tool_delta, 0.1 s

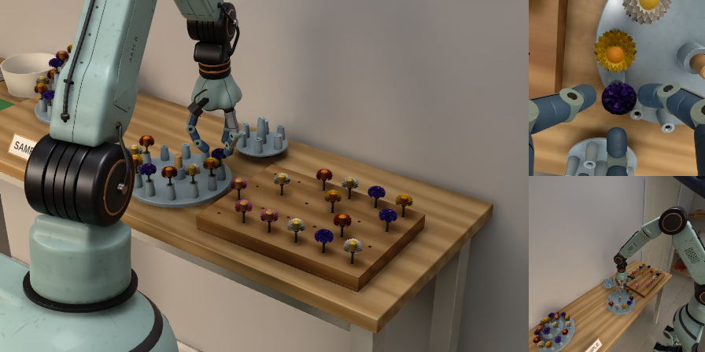R -93 774 1535, 2 100 2, -61 -1 79, 39, tips 0 -27 146, 24 14 147, -24 14 147. Base. Camera 1713, 0 48 88, 100 1 0

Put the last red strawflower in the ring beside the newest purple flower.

R487481480500500500501t500499500i500500500m499500500 B500500500
